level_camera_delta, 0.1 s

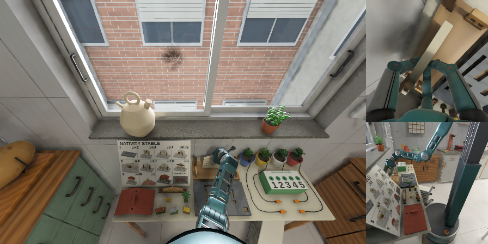R 213 784 468, 0 97 26, 0 26 -97, 6, tips 0 -21 154, 5 3 151, -5 3 151. Base. Head 25 43. Camera 883, 0 68 73, 100 0 0

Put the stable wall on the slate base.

R500485502501500500521t500531482i470483472m529483473 B500500500
